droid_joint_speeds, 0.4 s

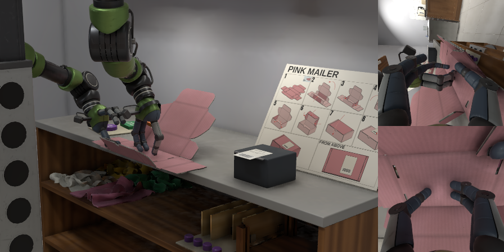R joints -45 5 72 -28 -107 -45, 354 -20 19, 0 -3 -100, 2 100 -3, 36, tips 0 -28 145, 12 25 145, -12 26 145. L joints 9 -16 81 38 -78 -115, 295 54 66, -7 -97 -21, 2 21 -98, 54, tips 0 36 145, 12 -35 147, -12 -35 146. Torso joints 827. Base. Camera -735 -1424 476, 65 73 -21, 75 -67 0

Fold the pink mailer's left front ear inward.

[0.00, 0.00, 0.00, 0.00, 0.00, 0.00, 0.70, 0.000, 0.000, 0.000, 0.000, 0.000, 0.000, 0.000, 0.000, 0.000, 0.42, 0.14, -0.07, -0.13, -0.28, -0.27, 0.56, 0.000, 0.000, 0.000, 0.000, 0.000, 0.000, 0.000, 0.000, 0.000, 0.000, 0.000, 0.000, 0.000]
